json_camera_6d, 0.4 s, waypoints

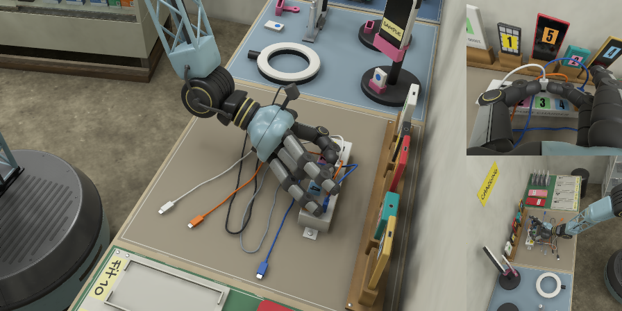R 188 20 879, 85 52 -8, -39 53 -76, 9, tips 0 -18 159, 30 95 177, 0 14 161, -30 95 176. Camera 721, -1 -68 -73
{"arm": {"position": [0.188, 0.020, 0.879], "rotation": [0.351, -0.673, -0.651, -0.392, 0.526, -0.755], "gripper": 0.009, "thumb": [0.000, -0.018, 0.159], "index": [0.030, 0.095, 0.177], "middle": [0.000, 0.014, 0.161], "ring": [-0.030, 0.095, 0.176]}}

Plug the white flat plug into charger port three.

{"arm": {"position": [0.188, 0.022, 0.881], "rotation": [0.362, -0.667, -0.651, -0.389, 0.527, -0.756], "gripper": 0.000, "thumb": [0.000, -0.001, 0.148], "index": [0.030, 0.095, 0.177], "middle": [0.000, -0.012, 0.143], "ring": [-0.030, 0.092, 0.177]}}
